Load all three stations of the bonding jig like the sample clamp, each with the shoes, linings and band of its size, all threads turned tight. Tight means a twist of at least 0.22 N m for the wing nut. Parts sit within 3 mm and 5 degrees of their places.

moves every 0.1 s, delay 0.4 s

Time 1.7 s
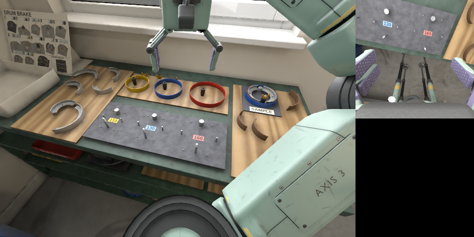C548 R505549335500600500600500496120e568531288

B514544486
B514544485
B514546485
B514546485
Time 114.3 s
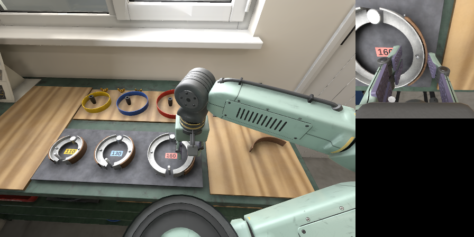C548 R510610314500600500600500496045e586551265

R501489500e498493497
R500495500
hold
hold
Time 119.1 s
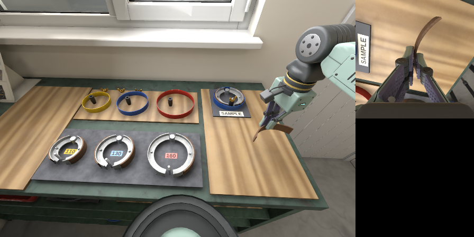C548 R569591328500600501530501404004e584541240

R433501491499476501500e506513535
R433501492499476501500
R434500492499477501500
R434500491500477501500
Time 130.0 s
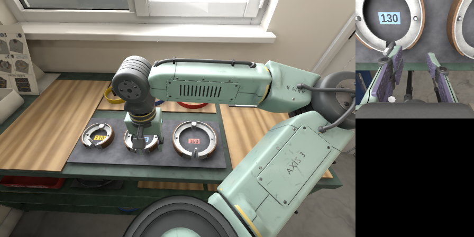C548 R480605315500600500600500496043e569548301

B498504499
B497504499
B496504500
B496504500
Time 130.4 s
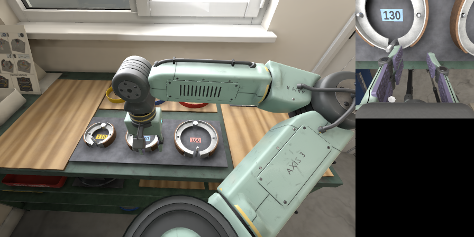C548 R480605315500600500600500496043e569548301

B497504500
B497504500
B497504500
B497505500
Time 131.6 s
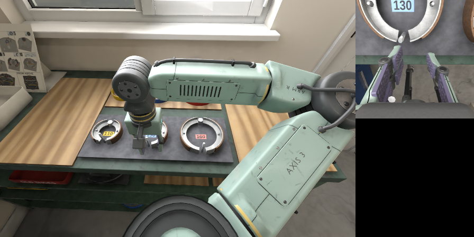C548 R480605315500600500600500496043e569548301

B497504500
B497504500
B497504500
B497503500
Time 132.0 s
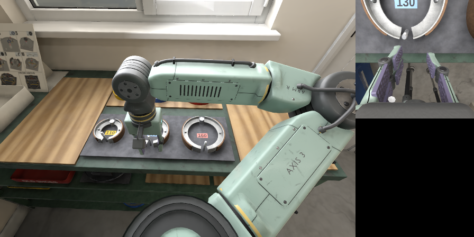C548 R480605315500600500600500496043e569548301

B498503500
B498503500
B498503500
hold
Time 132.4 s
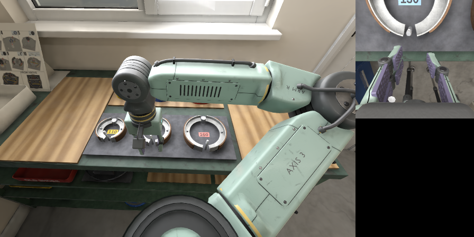C548 R480605315500600500600500496043e569548300

B499502500
B498502500
hold
B499501500
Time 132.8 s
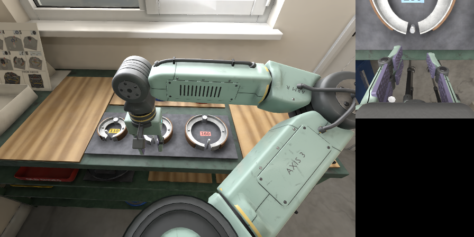C548 R480605315500600500600500496043e569548301

hold
B499501500
hold
B499502500
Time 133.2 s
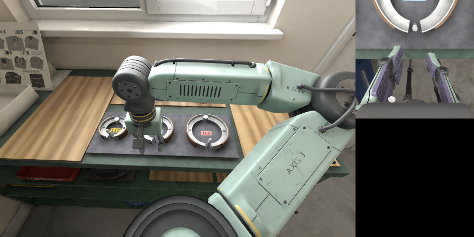C548 R480605315500600500600500496043e569548301

B495508500
B489514499
R499499499500500500500 B487517499
B490512499
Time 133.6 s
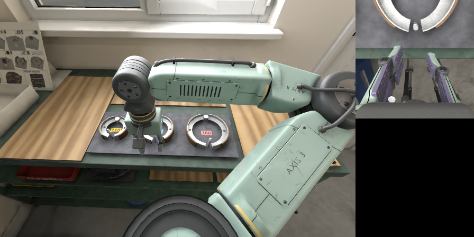C548 R480605315500600500600500496043e569548301

hold
hold
hold
hold
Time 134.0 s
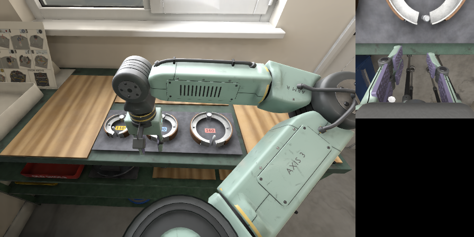C548 R480604316500600500600500496043e569548301

hold
hold
R502488503500498500500
R506477509500495500475
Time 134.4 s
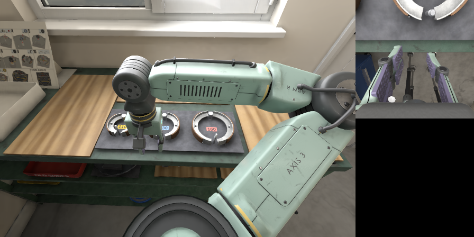C548 R480604315500600500600500496043e569548301

R516477522500489500500
R525486536500482500500
R530494545500477500500e510517495
R533499548500475499500e508505491
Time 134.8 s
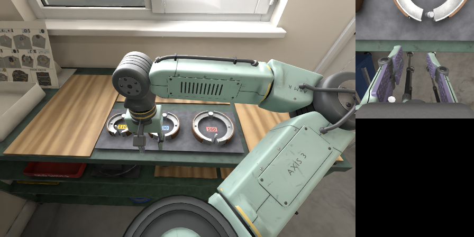C548 R481601316500600500600500498043e569547300

R535500551500473499500e506500492
R535500551500473500500e503497494
R535500550501474500500e501503500
R535500551501474499500e498500503
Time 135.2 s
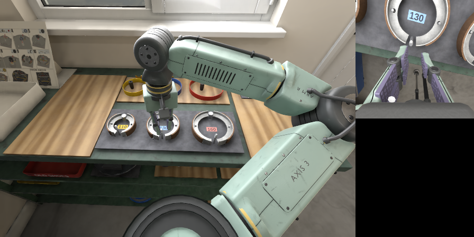C548 R493596334500600500596500529018e573553297

R534500550501474499500e494494506
R535500551501474499500e493499510
R534500550502474500500e492506514
R534502551501474500500
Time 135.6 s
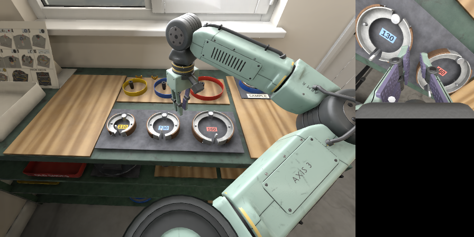C548 R508595356499600499578501563018e574553297

R530506544501477499500
R525512537501481499500
R516520525501487499500
R507523512501493499500e500509502
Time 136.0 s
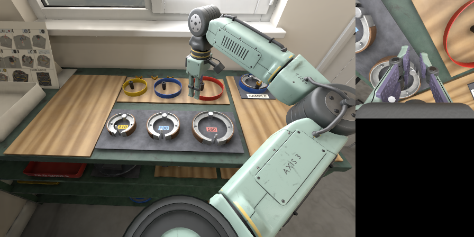C548 R521596374499600499552501585018e571554301

R502515504
R500505501
hold
hold
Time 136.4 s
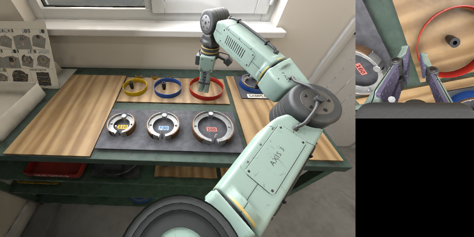C548 R530603388500600499530501595018e567560308

R501511500
R502521499
R502526499
R501524500501500500482
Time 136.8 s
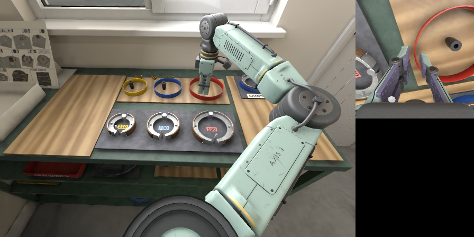C548 R530604388500600499530500596018e567560308

R500514500
hold
hold
hold
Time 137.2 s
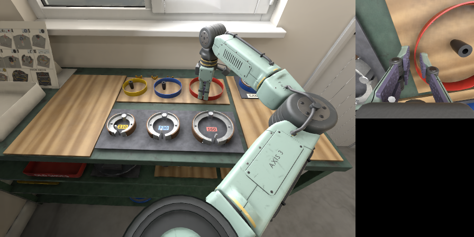C548 R531613388500600500530500596017e569566307

hold
R500498500
R500491500
R500480500e498486499
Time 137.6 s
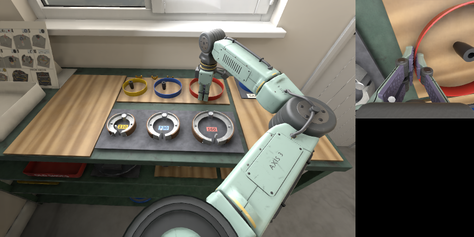C548 R531615388500600500530499596004e569566307

R500463500502500500500
R500451496503500499500
R501456483504499499500
R501469468504497499500e517485474
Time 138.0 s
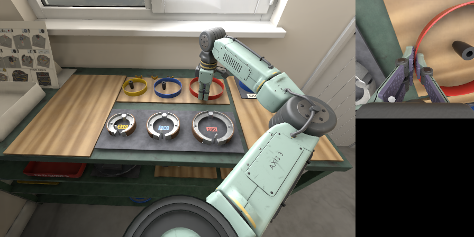C548 R531613387500600500530500596004e569566307

R503485452503495499500e525491462
R503494441502493500500e527485450
R503500438501493500500e526488446
R503500436501493500500e524497446
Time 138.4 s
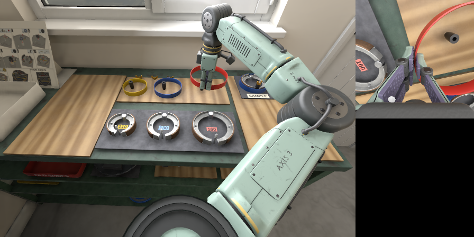C548 R531596383501600504529496596004e570557304

R503500437501493500500e521505448
R503501437501493500500e518508447
R503500436502493500500e514509445
R502502439502493500500e510504440
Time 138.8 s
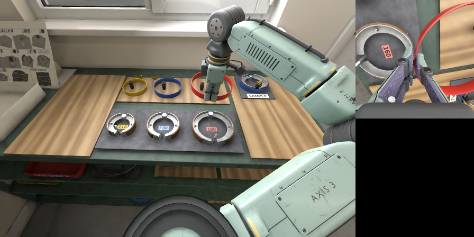C548 R532593355501600508518492598004e583553279

R502510451501494500500e504499447
R502519468500496500500e502504463
R501524485e502510482
R500525495
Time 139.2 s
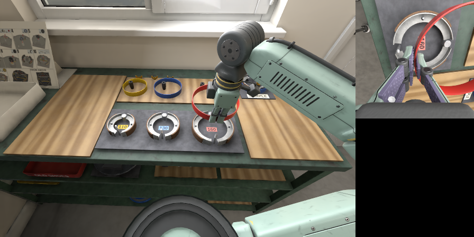C548 R533593329501599511508489599004e589555255

R499515500
hold
hold
hold
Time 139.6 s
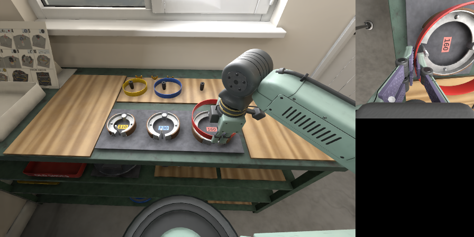C548 R534603321501599510504490599004e590558246

hold
R500501502
R501502503502500500500
R500503504
R500503503
R500504502
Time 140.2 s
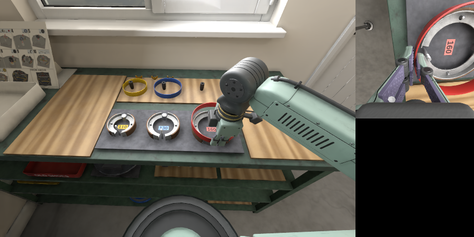C548 R533604321501599511504489599004e590559246

R500504501
R500504500
R500505499
R500506500
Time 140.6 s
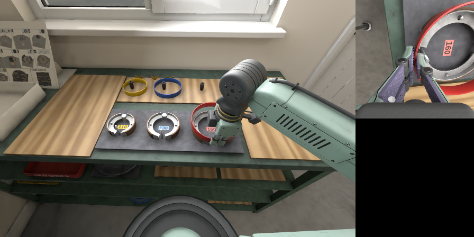C548 R534606322500599511504489599004e590560247

R500505500
R500504500
R500505500
R500504500
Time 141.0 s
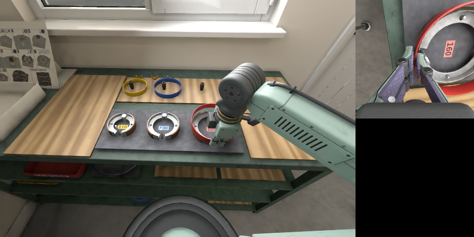C548 R534608322500599512504488599004e591562247

R500504500
R500505500
R500505500e499500499
R500504500e499499499
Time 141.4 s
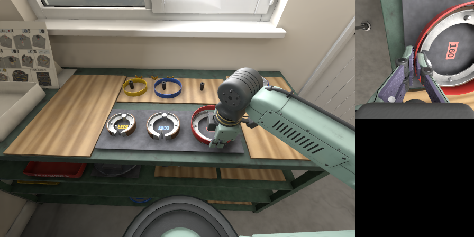C548 R534610322501599512504488599004e591563246

R500504500
hold
hold
R500499500
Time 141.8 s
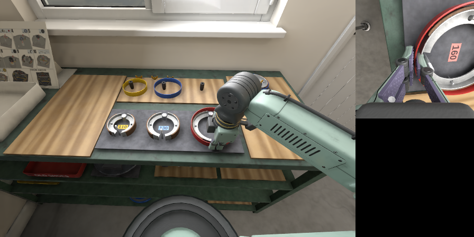C548 R534613322501599512504488599004e591563246

hold
hold
hold
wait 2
R500500500500500500510
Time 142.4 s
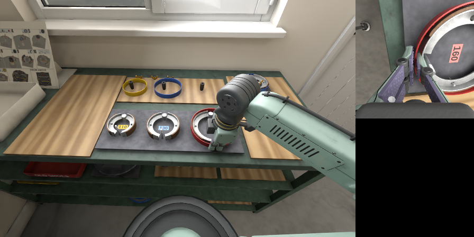C548 R534614322500599512504488599004e591564246

R500500499500500500503
hold
R500499501
R500491501
R500480500
R500469499
R498464499500500500510e497482501
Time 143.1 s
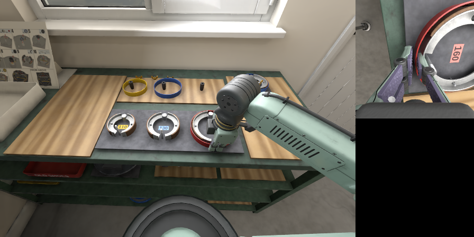C548 R534614322500599512504488599008e591564246

R494470505e495479511
R488478517499500500500e495480525
R479488533498500500500e492480546
R470496546497500500500e487480562
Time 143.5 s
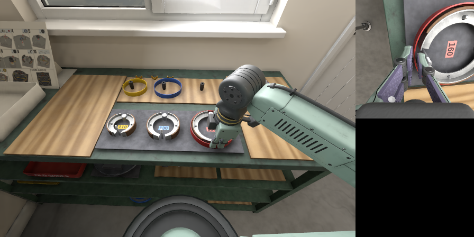C548 R534606322500599512504488599008e590561246

R466500551e481483566
R465500553498500500500e476486565
R466500553498500500500e473491561
R466500553498500500500e469495559
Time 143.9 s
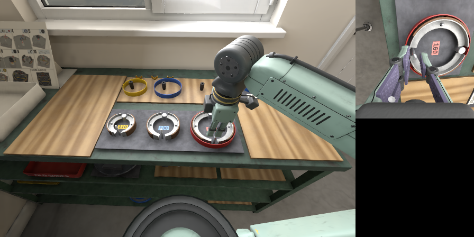C548 R527596331500600510504490599018e586550264

R465500554e465497556
R464500554499500500500e461499553
R465501553499500501500e459502548
R466502553499500501500e456504545
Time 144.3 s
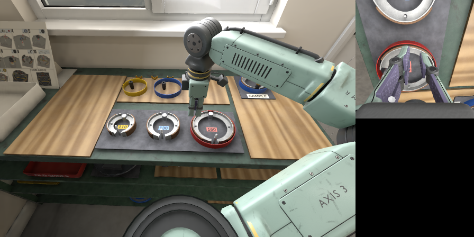C548 R512596353501600505504495600018e575546291

R469506548499500500500e457507540
R473511541499500500500e462510533
R484519527e477512521
R493524513e493512509
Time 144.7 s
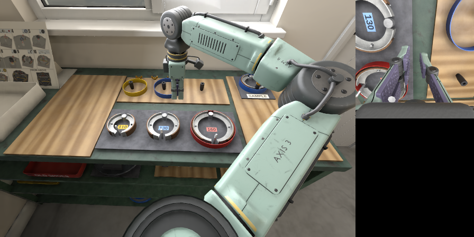C548 R499596373500600502504498600018e562546308

R499518504
hold
hold
hold
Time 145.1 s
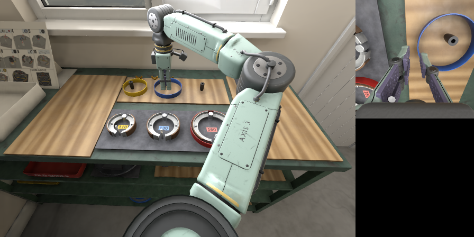C548 R488601390500600499504501600018e546551322

R501510501
R502520500
R502524500
R501521500500500500482
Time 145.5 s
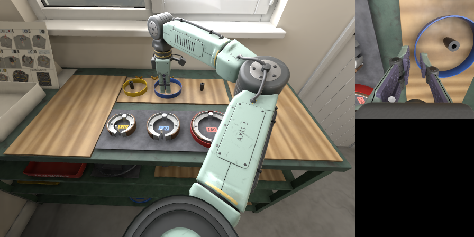C548 R488604391500600500504500600018e546552322

R500513500
hold
hold
hold
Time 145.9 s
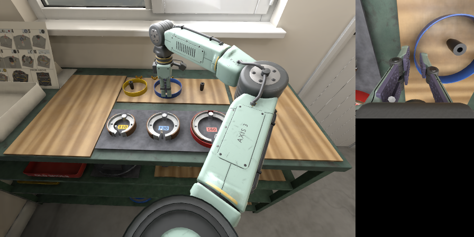C548 R488612391500600500504500600018e548556323

hold
hold
hold
R500498500
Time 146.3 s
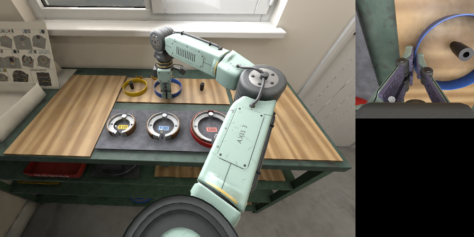C548 R488614391500600500504500600004e548557323

R500491500e498492499
R500480500e497487498
R500464500502500500500e497481496
R499452496503500500500e498476493
R500457484503500499500e507477486
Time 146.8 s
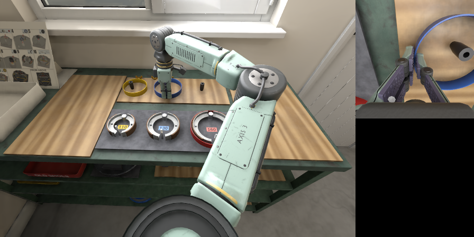C548 R488614391500600500504500600004e548556323

R499469469503500500500e516481481
R499485454503500500500e525485475
R498495443502500500500e530492473
R498500439501500500500e530507478
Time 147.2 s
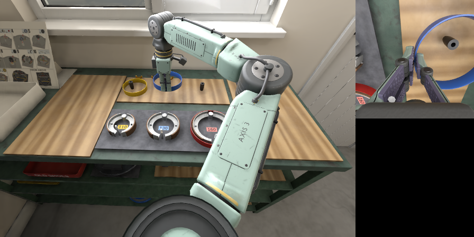C548 R488598390500600502505498600004e548547320

R498500438501500500500
R499500438502500500500
R499500438e521497474
R498500439501500500500e518495475
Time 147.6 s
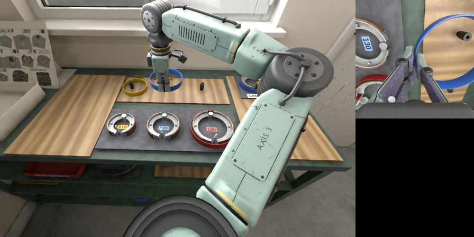C548 R488593370501600507505493600004e560544309

R498502441501500500500e515496477
R499510454e512501484
R499519471500500501500e509506491
R499525486e506510498
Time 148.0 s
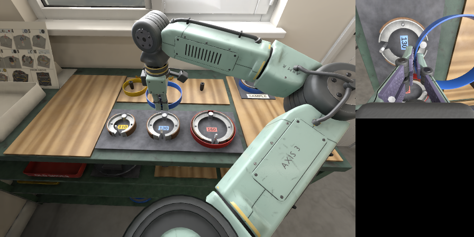C548 R487593343501600510505490599004e569544299

R499524496e503510502
R500514500e501505501
R500504500501499500500
hold
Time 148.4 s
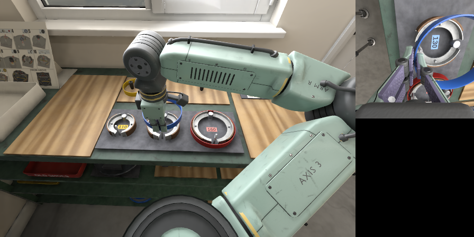C548 R487597327501599511505489599004e572544294

R500499500
R500500501
R500501502
R500502504
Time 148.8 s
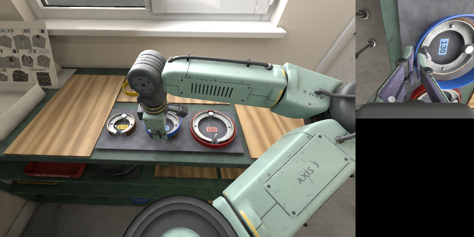C548 R486604326500599511504489599004e573547294

R500503504
R500503503
R500503502
R500504501
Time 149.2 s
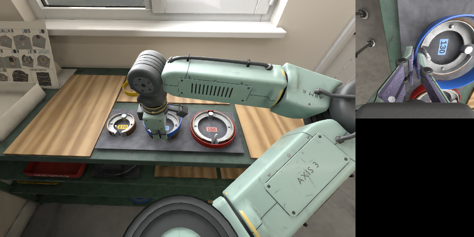C548 R486604327500599511504489599004e573547295

R499505500
R499505499
R500504500
R501504500
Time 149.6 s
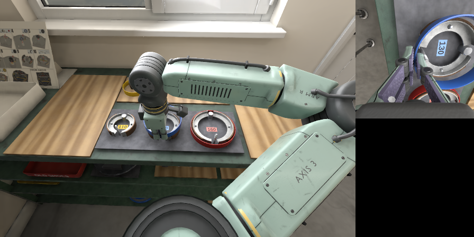C548 R487606328500599511504489599004e573548295

R500505500
R500506500
R500505500
R500504500
